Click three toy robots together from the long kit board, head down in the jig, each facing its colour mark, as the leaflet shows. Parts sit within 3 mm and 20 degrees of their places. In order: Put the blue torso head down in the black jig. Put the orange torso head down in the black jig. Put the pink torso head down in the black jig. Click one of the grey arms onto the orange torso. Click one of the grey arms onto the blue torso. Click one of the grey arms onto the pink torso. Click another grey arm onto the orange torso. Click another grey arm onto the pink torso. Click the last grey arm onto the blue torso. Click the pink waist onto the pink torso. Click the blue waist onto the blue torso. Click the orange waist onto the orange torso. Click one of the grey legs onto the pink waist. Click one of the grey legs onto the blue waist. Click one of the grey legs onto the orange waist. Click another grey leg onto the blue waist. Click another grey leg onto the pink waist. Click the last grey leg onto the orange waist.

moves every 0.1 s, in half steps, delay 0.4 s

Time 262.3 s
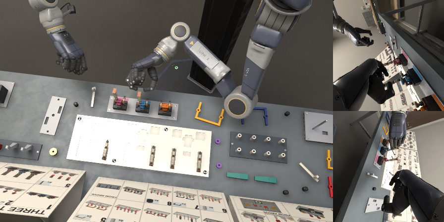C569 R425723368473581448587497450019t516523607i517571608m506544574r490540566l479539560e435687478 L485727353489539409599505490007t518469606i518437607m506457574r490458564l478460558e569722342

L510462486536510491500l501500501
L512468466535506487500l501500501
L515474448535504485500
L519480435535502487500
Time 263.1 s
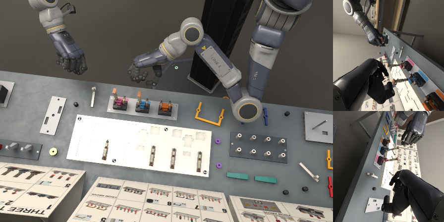C569 R425723368473581448587497450019t516523607i517571608m506544574r490540566l479539560e435687478 L487714351482577438597505478007t518469606i518437607m506457574r490460566l479461560e572720339

L524520451539496495500
L526526451537496494500e529502502
L528530452537496496500
L529534448537496496500
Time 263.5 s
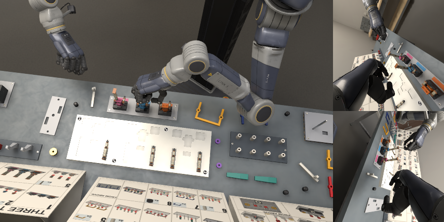C569 R425723368473581448587497450019t516523607i517571608m506544574r490540566l479539560e435687478 L492715336489592461598504481007t518469606i518437607m506457574r490460566l479461560e579718336

L532538445537496496500
L535540441537498494500
L538544440537498494500
L540546439538498492500
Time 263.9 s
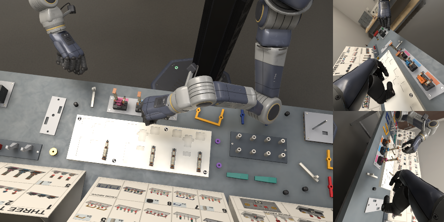C569 R425723368473581448587497450019t516523607i517571608m506544574r490540566l479539560e435687478 L498721326493599489599505485007t518469606i518437607m506457574r490460566l479461560e585719337

L542546439536500491500
L535536452527500491500
L526528466521500493500
L519518478514500496500
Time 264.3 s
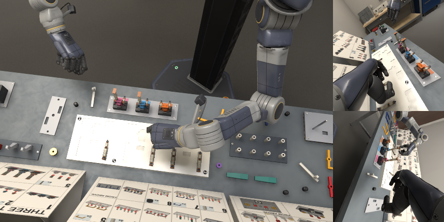C569 R425723368473581448587497450019t516523607i517571608m506544574r490540566l479539560e435687478 L505731314498598518599504488007t518469606i518437607m506457574r490460566l479461560e588719337

L514510487507500496500
L507506496505500497500
L504502499
L502500499
